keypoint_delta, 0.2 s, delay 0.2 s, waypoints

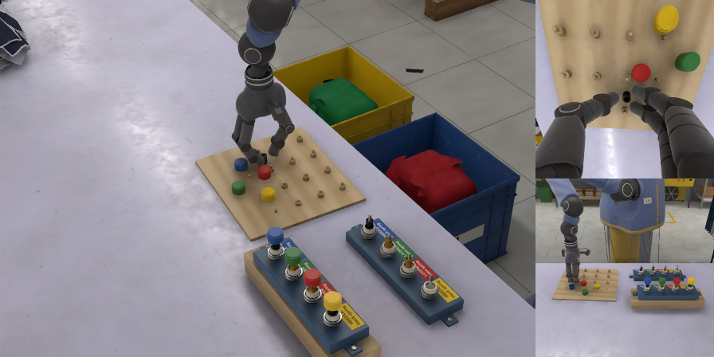R -58 1184 1586, 2 100 0, -90 1 -43, 18, tips 0 -21 177, 15 20 178, -15 19 178. Base. Camera 2124, -3 62 78, 100 4 0

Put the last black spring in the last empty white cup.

R501506500493500497505500503t500505500i500495500m500496500 B500500500
